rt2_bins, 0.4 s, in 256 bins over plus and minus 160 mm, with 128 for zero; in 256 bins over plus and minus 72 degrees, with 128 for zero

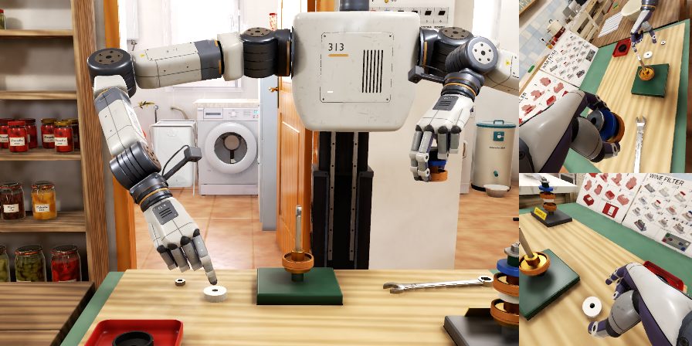R 490 -298 72, -17 39 -91, 91 41 0, 51, tips 15 2 124, 15 92 126, 6 44 74, -10 41 66, -21 39 59. L 408 106 235, 0 0 -100, -76 65 0, 51, tips 15 -13 124, 24 -79 126, 6 -79 126, -10 -43 56, -22 -42 51. Base. Camera 1378 -158 423, -98 -5 -20, -5 100 0

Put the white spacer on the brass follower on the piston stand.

0 128 128 124 128 128 128 119 128 128 128 128 128 128 128 128 128 128 128 128 128 128 128 128 128 128 128 128 128 158 128 128 128 128 128 128 128 128 128 128 128 128 128 128 128 128 128 128
